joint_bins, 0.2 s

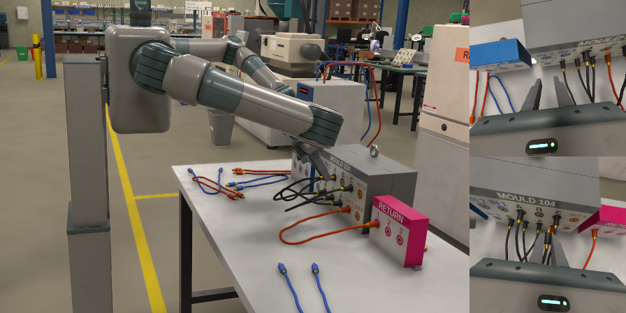R joints 72 25 -94 108 -144 82 89, 667 -63 1025, 57 0 -82, 1 -100 0, 17. L joints 93 31 -117 102 -117 60 -97, 679 155 1024, 36 0 -93, 1 -100 0, 32. Torso joints 894. Base. Camera -99 -1466 1544, 29 92 -28, 96 -29 3

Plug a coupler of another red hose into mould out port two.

124 118 127 112 124 121 126 0 129 136 125 133 125 126 127 64 129 128 128 128
